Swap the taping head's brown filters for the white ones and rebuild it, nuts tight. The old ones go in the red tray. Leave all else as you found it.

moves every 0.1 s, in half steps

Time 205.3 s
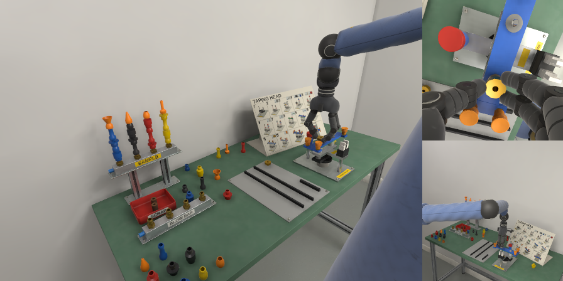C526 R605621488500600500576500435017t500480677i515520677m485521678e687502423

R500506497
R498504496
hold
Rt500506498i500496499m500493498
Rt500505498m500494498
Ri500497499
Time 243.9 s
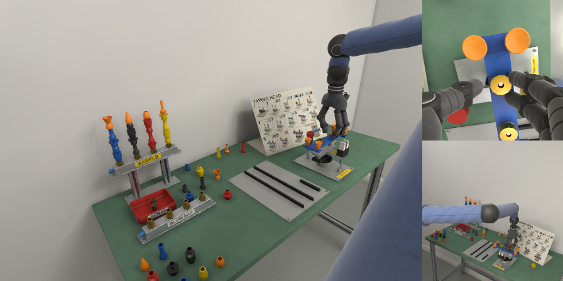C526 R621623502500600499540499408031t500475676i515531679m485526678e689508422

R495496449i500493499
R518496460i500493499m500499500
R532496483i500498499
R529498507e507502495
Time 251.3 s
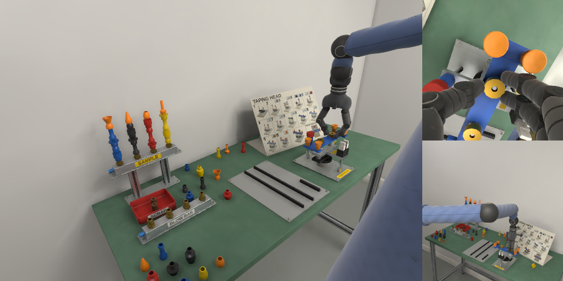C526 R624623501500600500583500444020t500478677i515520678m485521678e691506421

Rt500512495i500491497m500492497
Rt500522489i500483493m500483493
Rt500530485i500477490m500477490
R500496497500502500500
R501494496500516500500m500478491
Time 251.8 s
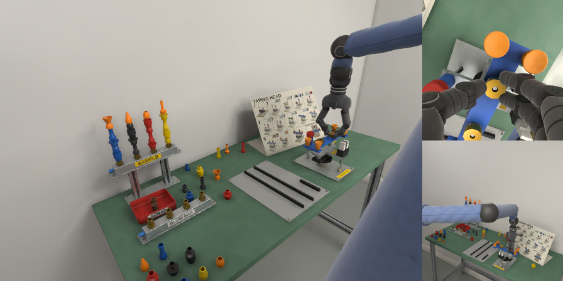C526 R624624501500600500583500444015t500481676i515518677m485519677e691506421

R501494496501530501500
R500494497501538501500
R500494497500540500500
R500494497500540500500
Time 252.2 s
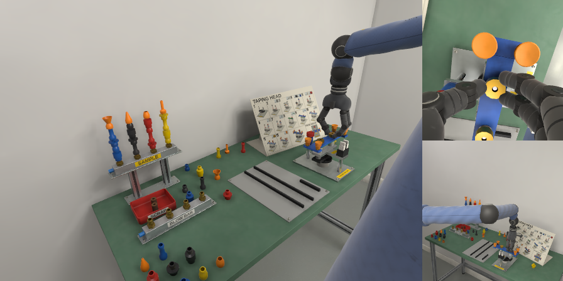C526 R624624502500600500567500425015t500481676i515518677m485519677e692507421

R500494497501540499500
R500494497501540499500
R500494497500540500500e497504503
R500494497500540500500
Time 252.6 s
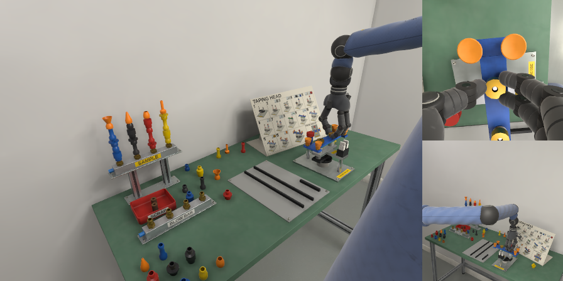C526 R624624502500600500543500410015t500481676i515518677m485519677e692509421

R500494497500540500500
R498494496500540500500
R498494496500538500500
R498494496500530500500
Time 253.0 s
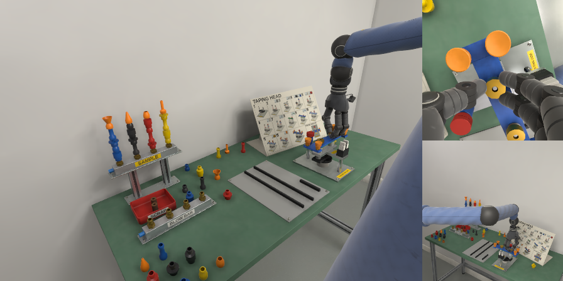C526 R624624502500600500516500401015t500481676i515518677m485519677e692510421

R498494496500520500500
R498494496500516500500
R498494496501514499500
R498494496503514500500
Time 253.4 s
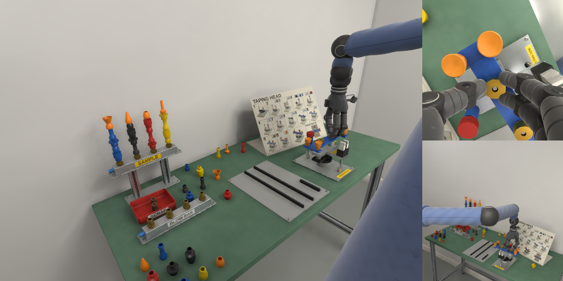C526 R624624502501600500503500400015t500481676i515518677m485519677e693510421

R498494496501514501500
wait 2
Rt500522491i500484494m500483494
Rt500507497i500494498m500494498
Rt500499500i500501500m500501500
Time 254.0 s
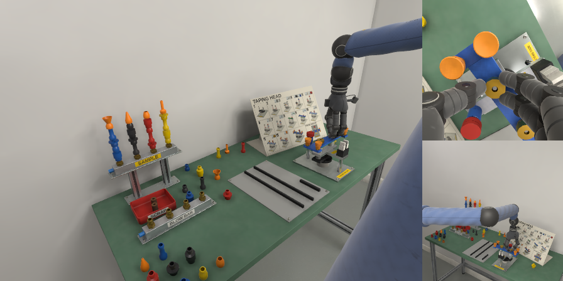C526 R624624501500600500498500400017t500479676i515518678m485520678e693511421

Rt500498500i500502500m500502500
Rt500498500i500503500m500503500
Rt500497500i500504500m500504500
Rt500487500i500515500m500513500
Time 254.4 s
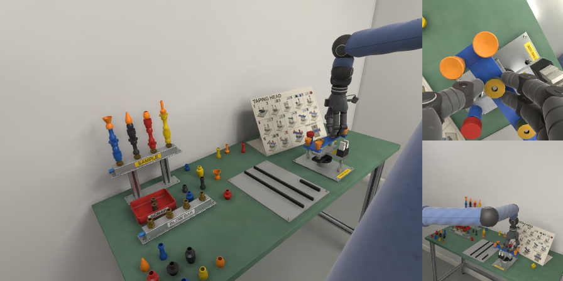C526 R624623501500600500498500400024t500476676i515522678m485524678e693511420

Rt500479500i500526499m500520500
Rt500479500i500526499m500520500
R500496497i500515500
Ri500505500
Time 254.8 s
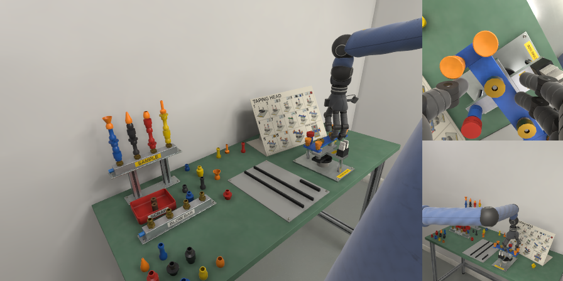C526 R624623501500600500497500400068t500454676i515547677m485544678e693511421

hold
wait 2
R498492496
R498478496e492488503
R497460497e496478499
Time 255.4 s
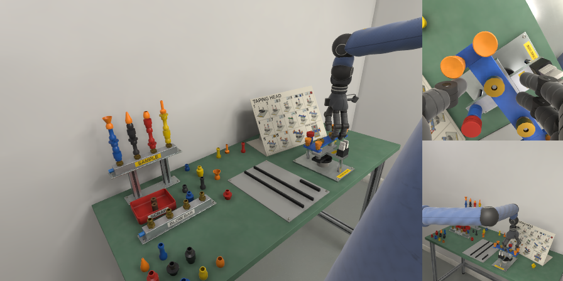C526 R624622501500600500497500400070t500453676i515547677m485545678e693510420

R497442497e491460498
R501430496e493458496
R505418488e501464490
R510410480e512472484
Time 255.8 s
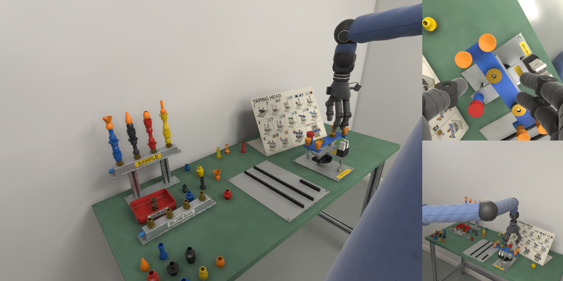C526 R625608501500600501497501400070t500453676i515547677m485545678e694501418

R518414471e519476479
R524420465e524472473
R525430461e521462471
R524436462e516454471
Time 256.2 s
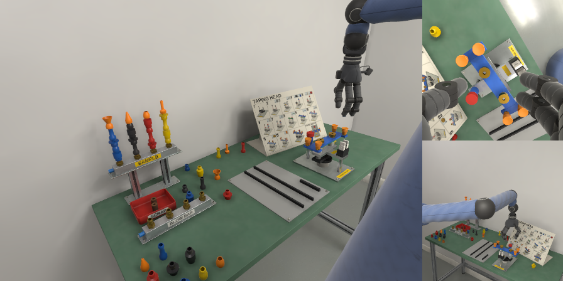C526 R629592494500600501497501400070t500453676i515547677m485545678e700494411

R520448467e509456476
R514460475e505468483
R508476485e500480492
Re496494502
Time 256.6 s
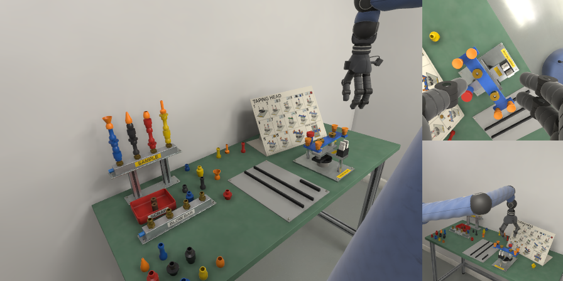C526 R633584490500600501497501400070t500453676i515547677m485545678e703487406

hold
hold
hold
hold
R500496494
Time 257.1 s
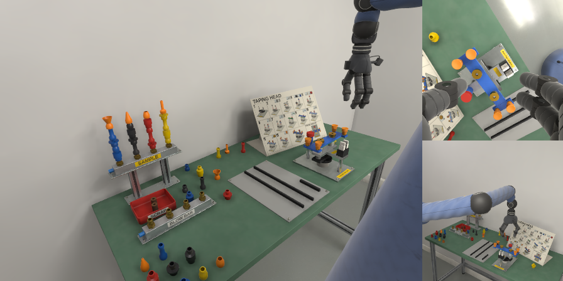C526 R633583490500600500497500400070t500453676i515547677m485545678e702486406

R500494494
hold
R498496496
hold
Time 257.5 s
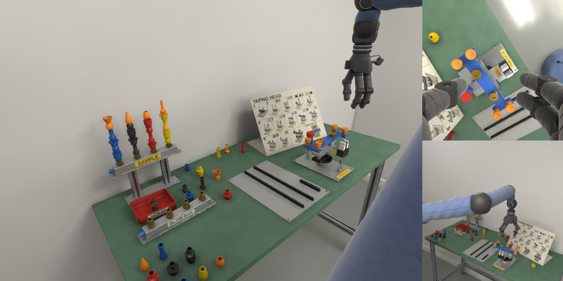C526 R633583489500600500497500400070t500453676i515547677m485545678e703487405

hold
hold
hold
hold
